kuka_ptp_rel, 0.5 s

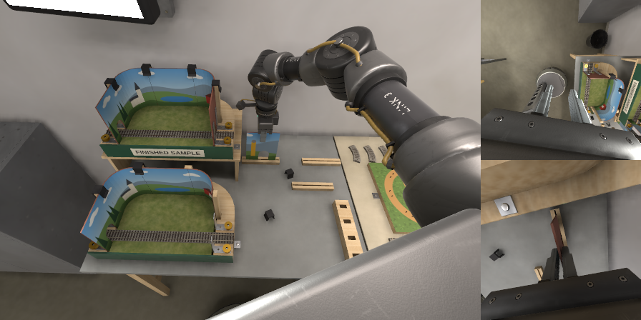R joints 88 19 -127 53 -57 20 -117, 649 -305 147, 0 0 -100, 93 -37 0, 8. L joints 164 59 -134 135 -84 39 -150, 330 401 498, 0 -1 -100, 82 -57 0, 31. Torso joints 929. Base. Head -20 52. Camera 121 -25 768, 58 -21 -79, -34 -94 0

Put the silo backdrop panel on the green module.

R: PTP_REL {A1 1.15, A2 0.51, A3 0.33, A4 1.42, A5 -0.77, A6 -0.17, A7 0.34}
R: GRIP(0.0)
L: PTP_REL {A1 0.05, A2 0.05, A3 -0.01, A4 0.05, A5 -0.03, A6 0.01, A7 0.00}
